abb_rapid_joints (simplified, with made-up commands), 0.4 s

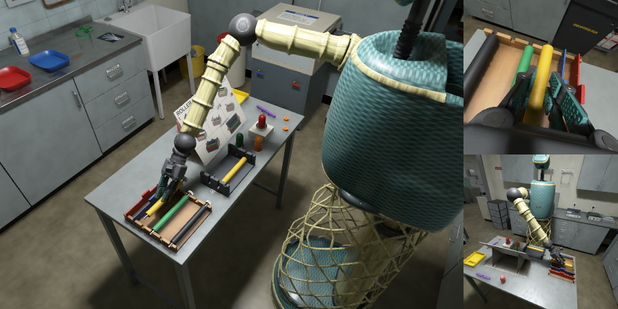R joints 101 -6 40 85 57 -3 52, 716 333 97, 11 68 -72, 99 -16 0, 24. Torso joints 848. Base. Camera 134 951 1105, 30 -65 -70, -91 -42 0
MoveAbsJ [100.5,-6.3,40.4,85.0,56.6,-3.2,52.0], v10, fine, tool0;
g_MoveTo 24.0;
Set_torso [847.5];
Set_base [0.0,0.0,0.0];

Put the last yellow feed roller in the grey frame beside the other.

MoveAbsJ [103.2,5.8,45.2,98.8,53.4,2.6,48.2], v300, fine, tool0;
g_MoveTo 0.2;
